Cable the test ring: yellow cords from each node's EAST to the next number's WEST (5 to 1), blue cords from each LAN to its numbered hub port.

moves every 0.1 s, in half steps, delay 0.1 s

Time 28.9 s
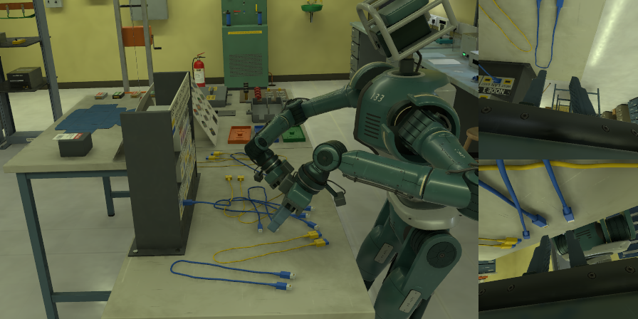C522 R545680610565571473538500593025e546632689 L516646506445582515474500403037e612609463

R497500516
R500500506502496500500
hold
hold
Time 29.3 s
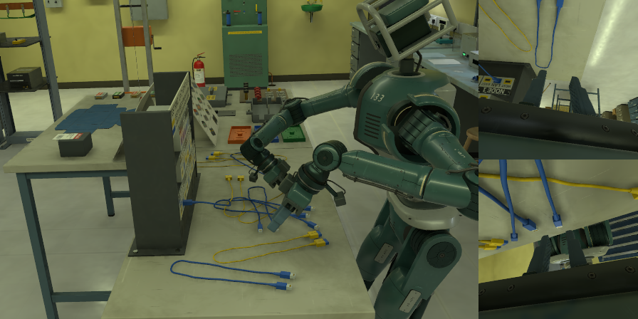C522 R544680614568571481526500596025e545631688 L516646506445582515474500403037e612609463

hold
R500500498
hold
R500502498
R500502498
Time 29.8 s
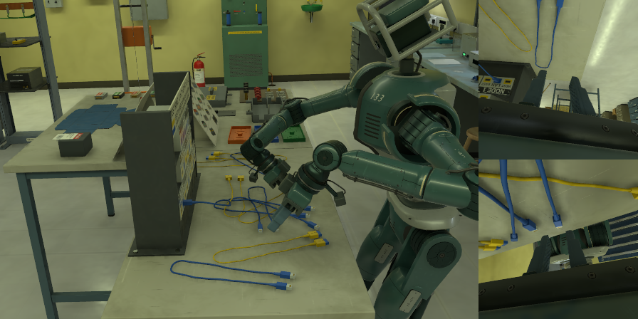C522 R544681614568571481526500596025e545631688 L516646506445582515474500403037e612609463

hold
hold
R506506498500500500496
R512514497
R520524496500502500500
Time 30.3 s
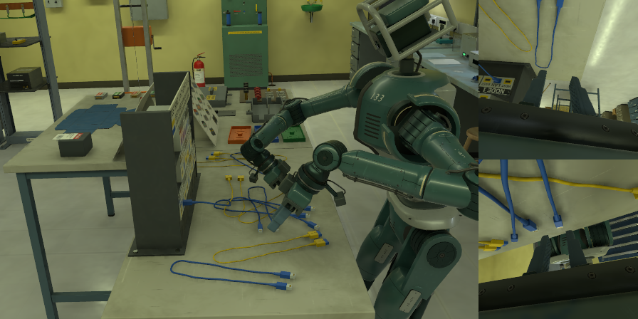C522 R544681613568571481526500596023e545632688 L516646506445582515474500403037e612609463

R524530496500504502500
R522532498
R516530497500502500500
R510522497
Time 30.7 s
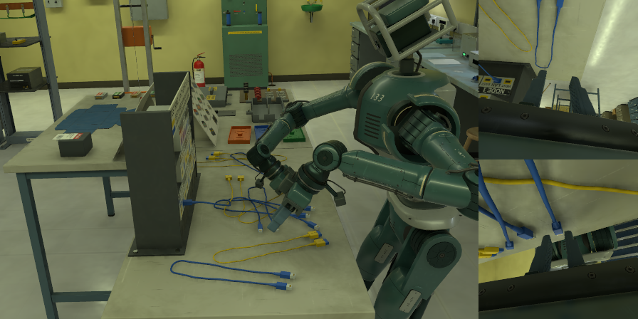C522 R549687613567571480528500596021e547635689 L516646506445582515474500403037e612609463

R504512498
hold
hold
R500500500500500500479
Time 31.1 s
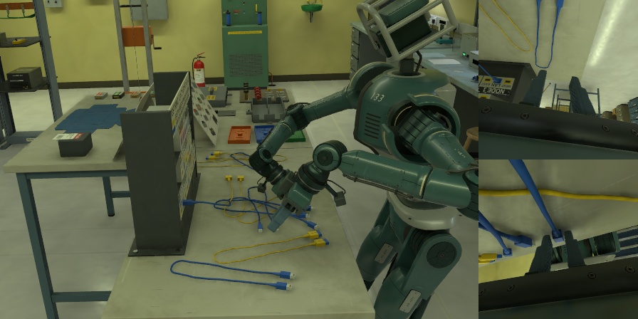C522 R550690612568571480529500596021e548636689 L516646506445582515474500403037e612609463

hold
R500502500
hold
hold
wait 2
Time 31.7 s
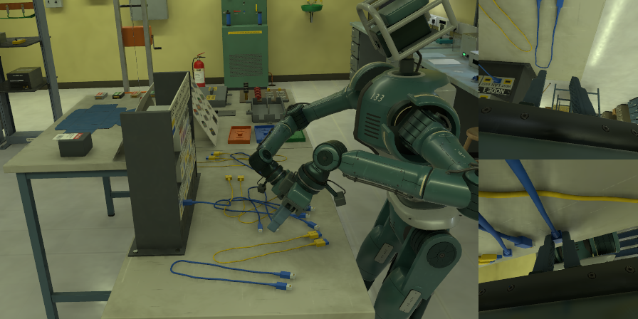C522 R550690612568571480529500596014e548636689 L516646506445582515474500403037e612609463

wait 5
R500498502
hold
hold
hold
R500492500
R500482500e496486506
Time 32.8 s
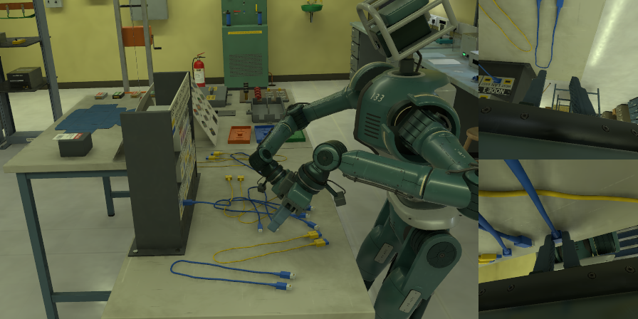C522 R550690613567571480529500596013e548636689 L516646506445582515474500403037e612609463

R500462500e493478507
R498444500500502500500e495474512
R492434499500508500500e497472516
R486432499500516498500e500470522
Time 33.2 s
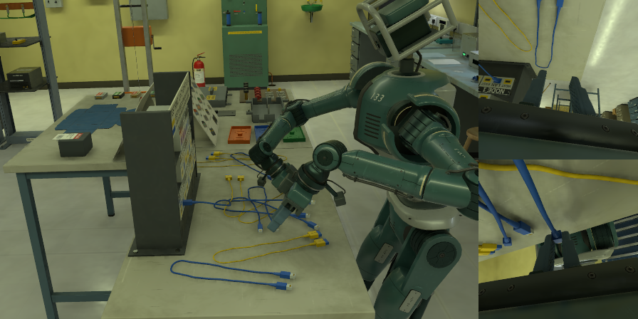C522 R550683613567571479529500596013e547632690 L516646506445582515474500403037e612609463

R474444498498530500500
R464462497498544500500
R454478498500554500500
R448490498500560498500
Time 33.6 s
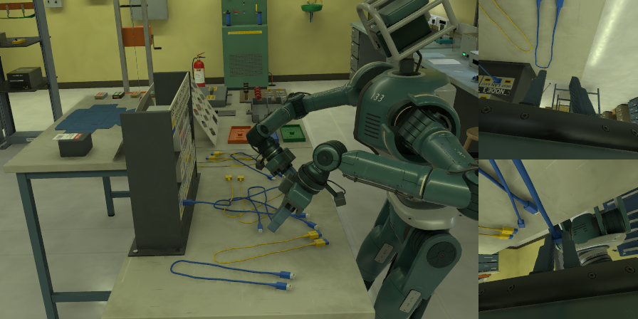C522 R545671612561571465548501587013e549627696 L516646506445582515474500403037e612609463

R444494497500562500500
R442496499500564500500
R442496499500564500500e529488536
R442494501500564500500
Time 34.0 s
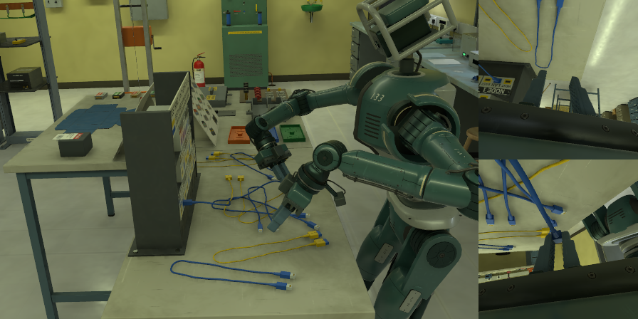C522 R535669612544571445578500562013e555627704 L516646506445582515474500403037e612609463

R442494503500564502500
R440494503500564502500
R439494505500564500500
R439494507500564500500
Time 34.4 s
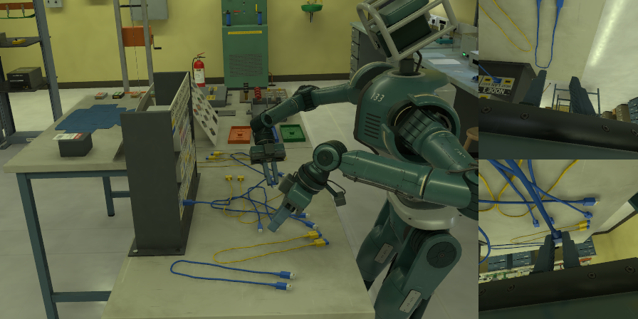C522 R521668612509571430599500514013e560624711 L516646506445582515474500403037e612609463

R441494509500564500500
R441494509498564500500e500484504
R441494509498564500500
R443496511500564500500
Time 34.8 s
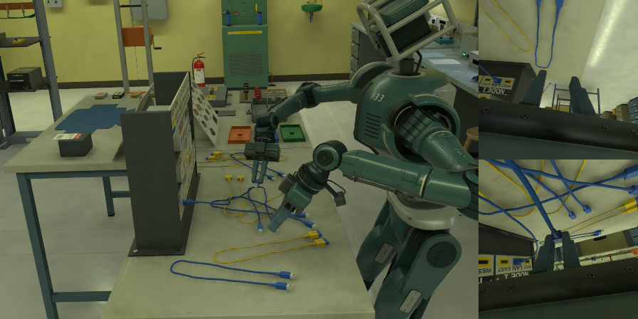C522 R508667613477570433595500467013e562622713 L516646506445582515474500403037e612609463

R443496513500564500500
R443494515500564500500
R443494515500564500500
R442494517500566500500
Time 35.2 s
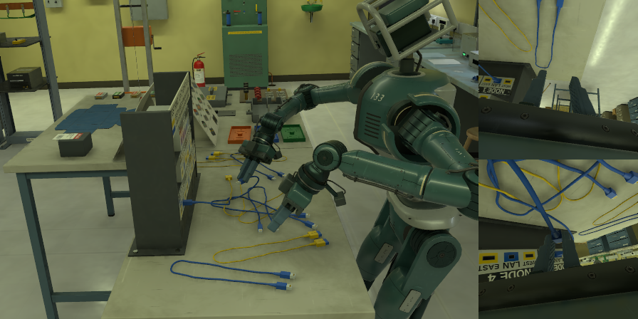C522 R496666616450570450570500429013e559624710 L516646506445582515474500403037e612609463

R444494518500566500500
R446494518500564500500
R449496516500558500500
R447498514502550502500
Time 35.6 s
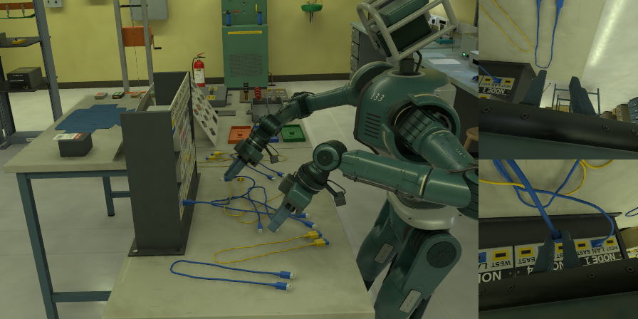C522 R484664619433571478530499405013e552630700 L516646506445582515474500403037e612609463

R443502511502536502500e468500451
R441506507500524500500
R445510506500512500500
R452510502
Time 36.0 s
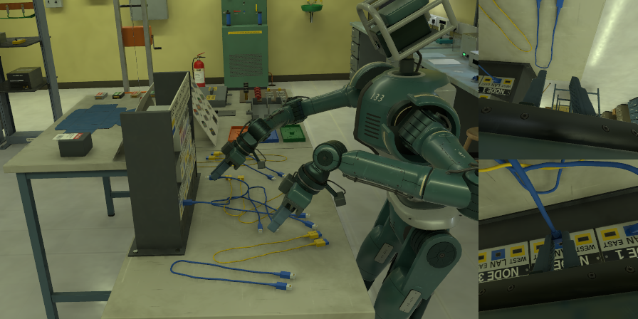C522 R472665621429571499502500400013e545631689 L516646506445582515474500403037e612609463

R464506501
R478504500
R490502499
hold
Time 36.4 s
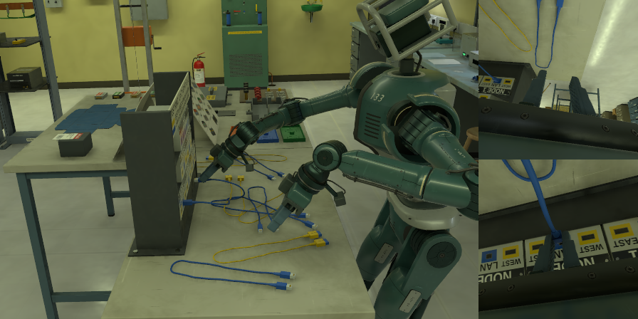C522 R464667621429570500500500400013e544631685 L516646506445582515474500403037e612609463

hold
hold
R494500500498500500500
R488500499
R486502499
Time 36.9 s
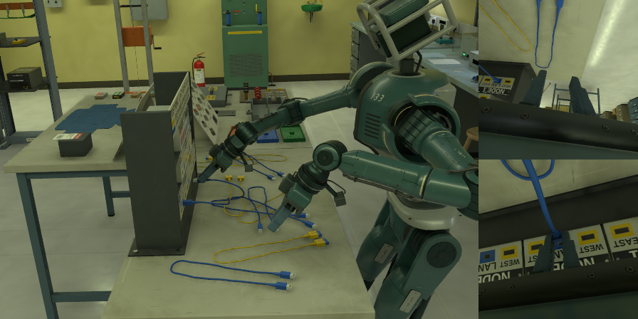C522 R463667621429570499500499400013e543631685 L516646506445582515474500403037e612609463

R488500499
R488500501
R488500501
R484500501
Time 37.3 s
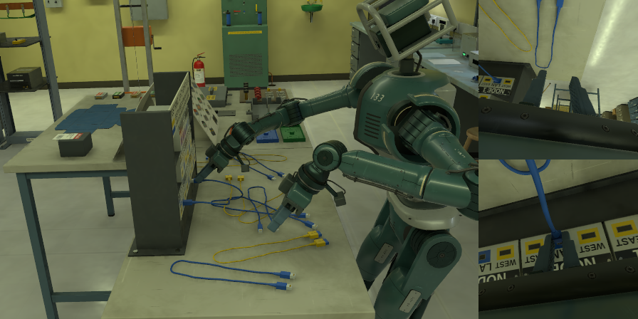C522 R460667621429570499500499400013e543631683 L516646506445582515474500403037e612609463

R478500500
R476502500
R478504500
R476504502
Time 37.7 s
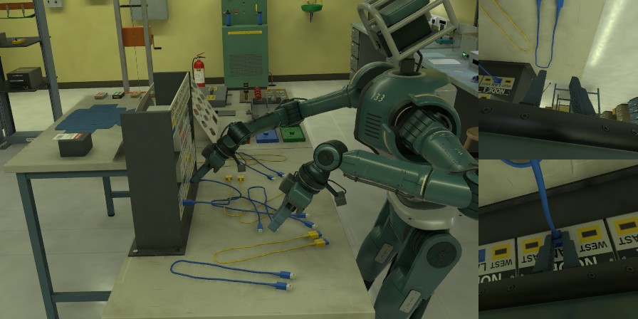C522 R457667621430571499500499400013e542630681 L516646506444582515474500403037e612609463

R478506502
hold
R482504503
R488502501
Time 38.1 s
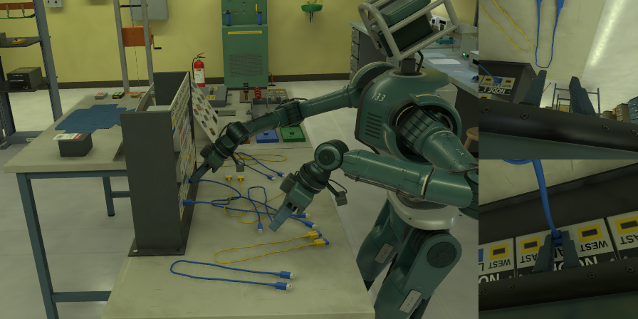C522 R456667621430571499500499400013e542630680 L517645506444582515474500403037e613609463

R496502502e500494504
hold
R496500502
hold
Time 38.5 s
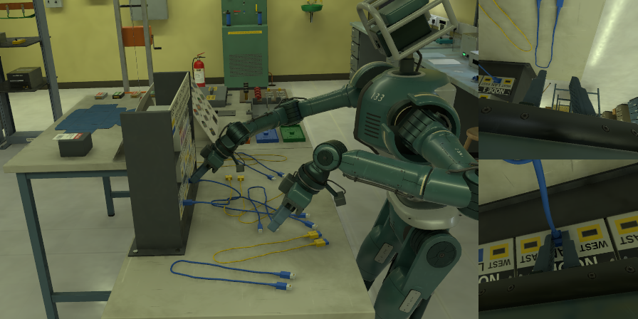C522 R456667621429571499500499400013e541629681 L516646506444582515474500403037e612608463

hold
R498500500
R502500500500502502512
hold
R502500500500500500500
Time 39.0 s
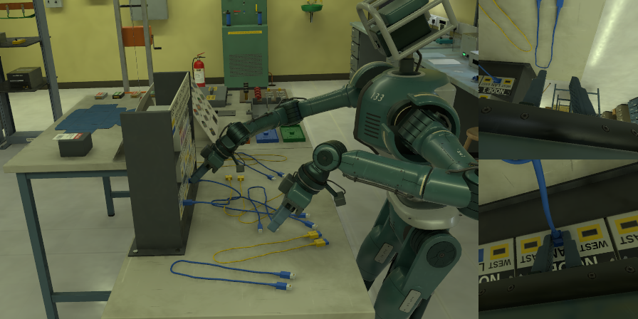C522 R457667621429570500499499400021e542629681 L516646506445582515474500403037e612608463

hold
hold
R502494500
R508488501
R526480500
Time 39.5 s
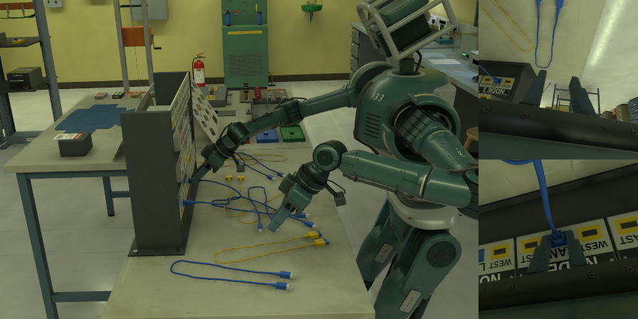C522 R457666621429570500500499400025e542629681 L516646506445582515474500403037e612608463

R546474500
R565476509500504498500
R578482524500512496510
R576494552499524492500e522498544
